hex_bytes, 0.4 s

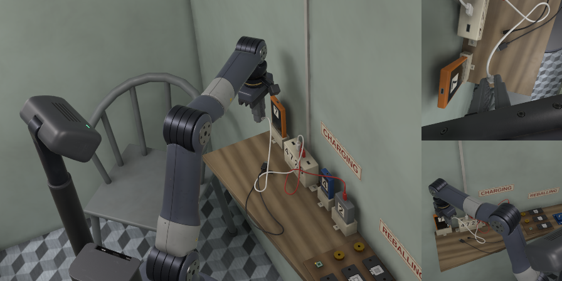R -4 1320 1511, 4 100 -3, -59 0 -81, 11. Base. Camera 1475, -7 68 73, 99 11 0

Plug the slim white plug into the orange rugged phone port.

7BE7316F68EFB3C37CFFF800800800
